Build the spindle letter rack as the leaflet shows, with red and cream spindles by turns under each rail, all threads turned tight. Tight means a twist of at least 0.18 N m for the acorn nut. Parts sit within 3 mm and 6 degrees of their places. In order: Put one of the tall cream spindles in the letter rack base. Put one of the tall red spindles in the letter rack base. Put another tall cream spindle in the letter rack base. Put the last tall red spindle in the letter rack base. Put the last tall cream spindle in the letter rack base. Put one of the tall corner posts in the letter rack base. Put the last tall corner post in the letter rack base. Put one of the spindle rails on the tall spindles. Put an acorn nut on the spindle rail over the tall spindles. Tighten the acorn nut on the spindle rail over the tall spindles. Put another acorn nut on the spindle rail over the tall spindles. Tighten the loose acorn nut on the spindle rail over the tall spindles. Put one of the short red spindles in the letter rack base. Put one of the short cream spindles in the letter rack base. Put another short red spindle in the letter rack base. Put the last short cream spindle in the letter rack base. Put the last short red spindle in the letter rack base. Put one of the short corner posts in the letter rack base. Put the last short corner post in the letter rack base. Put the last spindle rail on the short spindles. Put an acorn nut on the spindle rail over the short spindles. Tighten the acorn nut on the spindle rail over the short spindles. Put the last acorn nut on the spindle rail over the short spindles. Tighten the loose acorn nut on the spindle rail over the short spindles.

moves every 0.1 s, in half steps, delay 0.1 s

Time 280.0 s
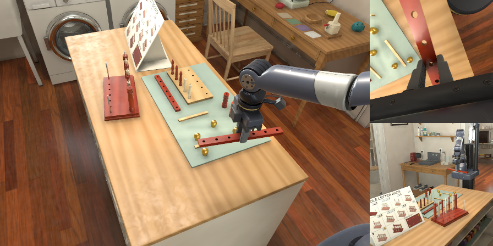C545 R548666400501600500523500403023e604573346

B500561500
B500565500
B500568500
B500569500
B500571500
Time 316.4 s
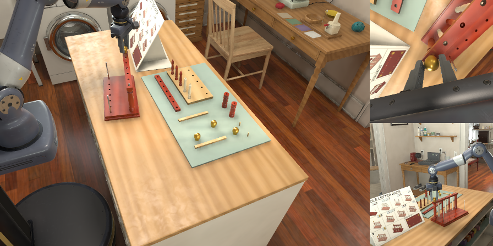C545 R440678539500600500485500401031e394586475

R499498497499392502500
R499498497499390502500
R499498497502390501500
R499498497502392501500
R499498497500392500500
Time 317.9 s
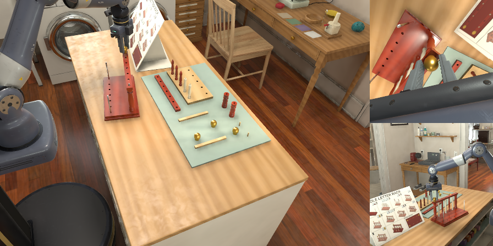C545 R440678539500600500528500596031e394586475

R500498496499394502500
R500498496499396502500
R499498497502408501500
R499498497502444501500
R499498497500480500500
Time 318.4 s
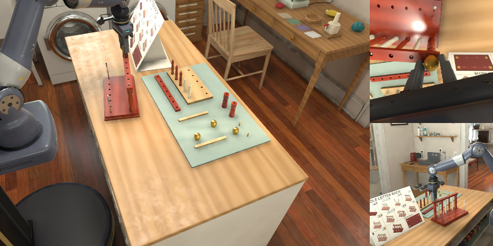C545 R440678539499600500439499579031e395586475

hold
R499498497500500500469
hold
hold
hold
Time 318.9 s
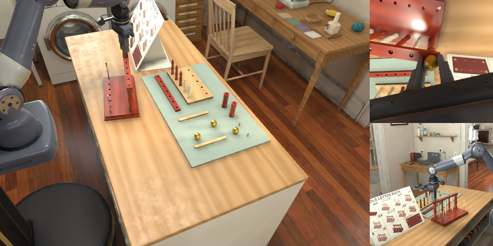C545 R440678539499600500438500578025e395586475

R499498497501508498500
R499498497501542498500
R499500497500578500500
R499500497500598500500
R499498497501606498500
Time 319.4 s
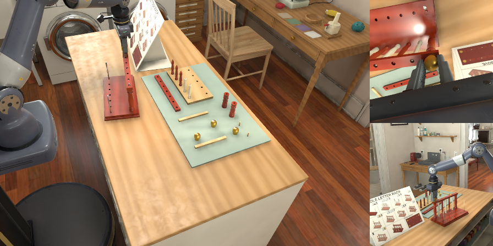C545 R440678539499600500474500597025e395586475

R499500497500610500500
R499500497500606500500
R499500497501608498500
R499500497500608500500
R499500497500610500500
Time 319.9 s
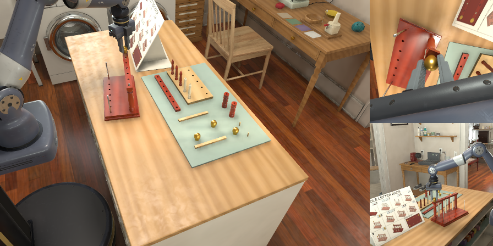C545 R440678538499600500577500564025e395586475

R501498498500608500500
R501500498500608500500
R501500498501608498500
R501500498499606497500
R501500498498608499500
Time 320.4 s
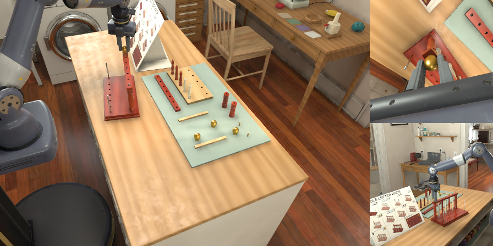C545 R440678538499600500594501467025e395586475

R501498498500610500500
R501498498501608498500
R501498498501608498500
R501498498501608498500
R501498498499608497500
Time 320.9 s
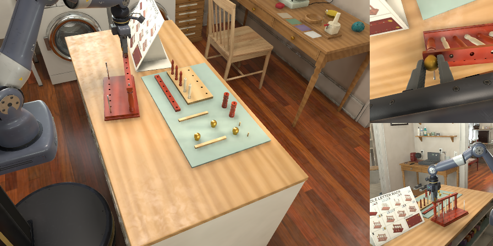C545 R440678538499600500528501404025e395586475

R501498498499608497500
R501498498501608498500
R501498498501608498500
R501498498500610500500
R501498498501610498500
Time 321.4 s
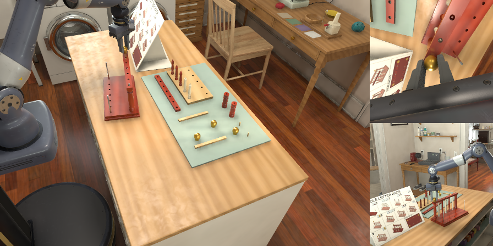C545 R440678539499600500432499426025e395586475

R501498498501608498500
R501498498500610500500
R502498497500604500500
R499498497499592497500
R499498497498556499500
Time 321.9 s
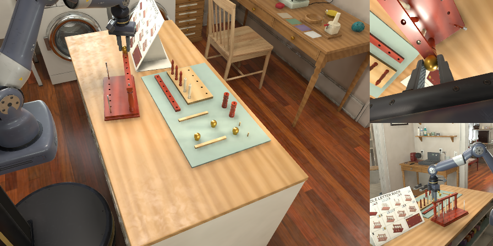C545 R440678539499600500402499517025e395586475

R499498497500520500500
hold
hold
R499498497500498500510
R499498497500498500506
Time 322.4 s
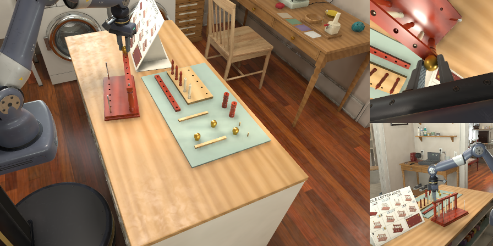C545 R440678539499600500406499534026e395586475

hold
hold
R500500496501478498500
R500498496500438500500
R499498497502410501500
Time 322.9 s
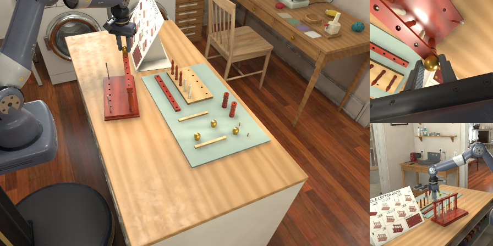C545 R440679538500600500402500521031e395586475

R499498497502396501500
R499498497500392500500
R499498497500392500500
R499498497500390500500
R499498497499392502500
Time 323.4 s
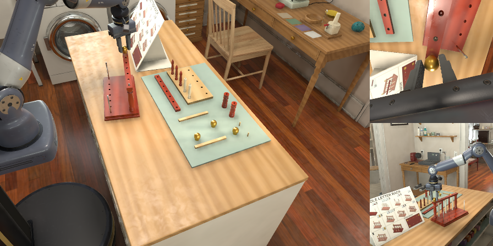C545 R440679539500600500430500429031e395586475

R499498497499392502500
R499498497502392501500
R499498497502392501500
R499498497500392500500
R499498497500390500500
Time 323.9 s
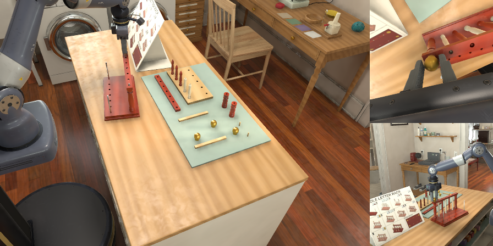C545 R440679539499600500526500403031e395586475

R499498497500392500500
R499498497500392500500
R499498497500392500500
R499498497500390500500
R499498497500392500500
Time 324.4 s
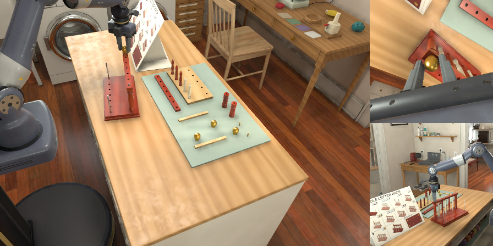C545 R440679539500600500599500484031e395586475

R499498497499392502500
R499498497499392502500
R500498496500394500500
R500498496500392500500
R499498497502390501500
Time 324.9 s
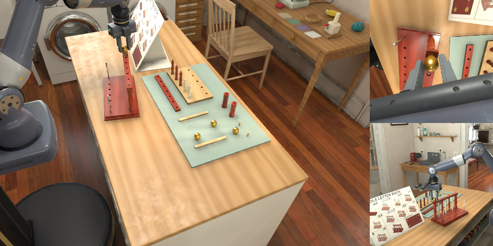C545 R440679539499600500572501569031e395586475

R499498497502392501500
R499498497500394500500
R499498497500392500500
R499498497500394500500
R499498497500396500500
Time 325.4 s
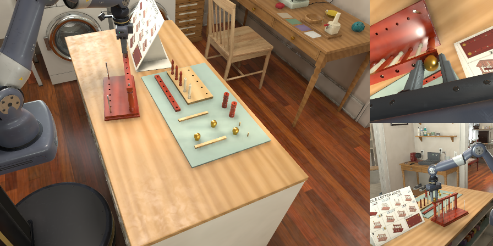C545 R440679539499600500477500597031e395586475

R499498497502424501500
R499498497502464501500
hold
hold
R499498497500500500469
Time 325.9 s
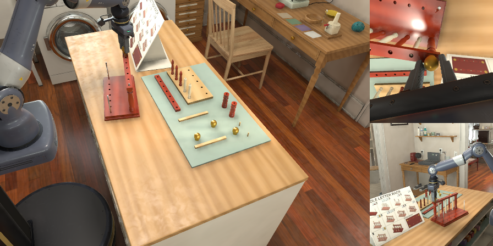C545 R440679539499600500437499578031e395586475

hold
hold
hold
R499498497500522500500
R499498497500562500500
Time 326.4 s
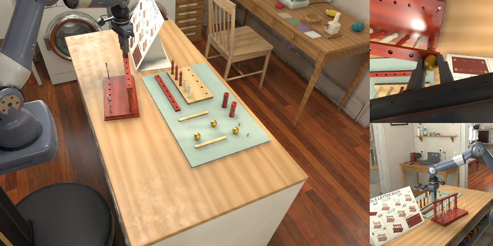C545 R440678539499600500439499579025e395586475

R499500497500592500500
R499498497500604500500
R499498497498606499500
R499498497498606499500
R499500497499608497500
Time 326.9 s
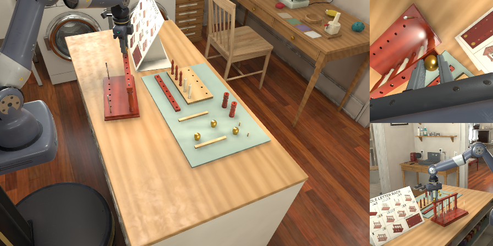C545 R440679538499600500534500594025e395586475

R499500497501608498500
R499500497500608500500
R499498497500608500500
R501498498500608500500
R500498500500608500500
